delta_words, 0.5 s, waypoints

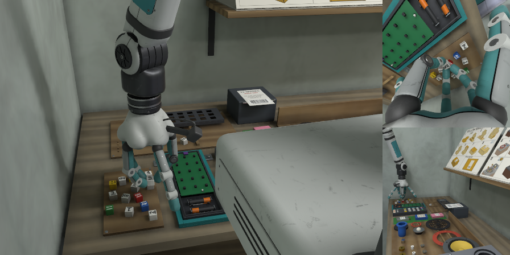R -83 405 570, 0 100 -1, -98 0 -21, 15, tips 0 -15 147, 104 -34 136, 9 13 147, -9 12 147, -104 -34 136. Base. Camera 1289, 0 46 89, 100 0 0

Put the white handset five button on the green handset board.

R right 75 down 7 away 81 tipaway 0 close 14t500504498i499500501m498498499r502497499l501500500 B500500500
